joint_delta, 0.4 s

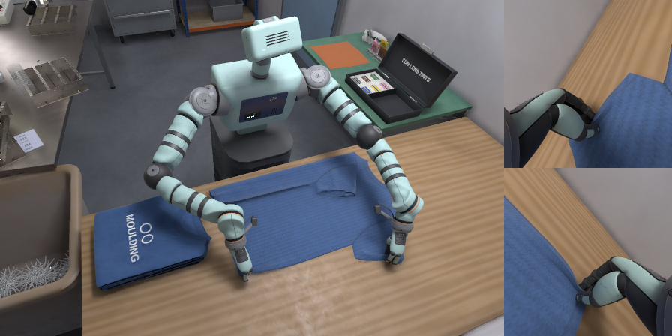R joints 62 57 -49 92 67 -75 71, 630 -247 14, 0 0 -100, 100 0 0, 4, tips 12 29 105, 18 45 106, 3 47 105. L joints 76 36 -43 41 90 -63 -1, 736 226 13, 0 0 -100, -88 48 0, 8, tips 12 -29 104, 17 -51 105, 4 -48 105. Torso joints 176. Base. Camera 1007 -393 985, -61 25 -75, 34 94 3

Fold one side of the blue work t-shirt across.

R494503500507496501503496t500504499i500496499m500492500 L490510499522498500510492t500494500i500507500m500509500 B500500500
